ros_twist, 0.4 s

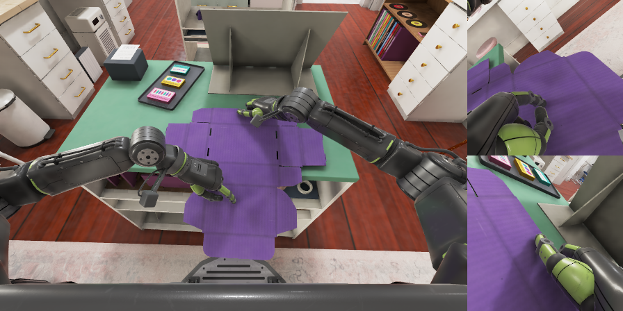R 567 -83 733, 13 5 -99, 88 45 14, 0, tips 65 95 79, 23 81 105, 5 84 111, -13 79 106, -31 68 91. L 319 65 714, -1 -1 -100, 3 100 -1, 0, tips 33 -78 94, 30 -112 120, 6 -40 64, -9 -38 59, -21 -37 55. Base. Head 0 55. Camera 93 0 1227, 57 0 -82, 0 -100 0

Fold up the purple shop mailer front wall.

right_twist: {linear: {x: 0.000, y: 0.000, z: 0.000}, angular: {x: 0.00, y: 0.00, z: 0.00}}
right_gripper: {position: 0.001}
right_thumb: {thumb_x: -0.003, thumb_y: 0.000, thumb_z: 0.000}
right_index: {index_x: 0.000, index_y: 0.000, index_z: 0.000}
right_middle: {middle_x: 0.000, middle_y: 0.000, middle_z: 0.000}
right_ring: {ring_x: 0.000, ring_y: 0.000, ring_z: 0.000}
right_little: {little_x: 0.000, little_y: 0.000, little_z: 0.000}
left_twist: {linear: {x: -0.001, y: -0.001, z: 0.033}, angular: {x: 0.01, y: 0.00, z: 0.01}}
left_gripper: {position: 0.000}
left_thumb: {thumb_x: 0.000, thumb_y: 0.000, thumb_z: 0.000}
left_index: {index_x: -0.002, index_y: 0.001, index_z: 0.002}
left_middle: {middle_x: 0.000, middle_y: 0.000, middle_z: 0.000}
left_ring: {ring_x: 0.000, ring_y: 0.000, ring_z: 0.000}
left_little: {little_x: 0.000, little_y: 0.000, little_z: 0.000}
cmd_vel: {linear: {x: 0.000, y: 0.000}, angular: {z: 0.000}}
head: {pan: 0.00, tilt: 0.00}
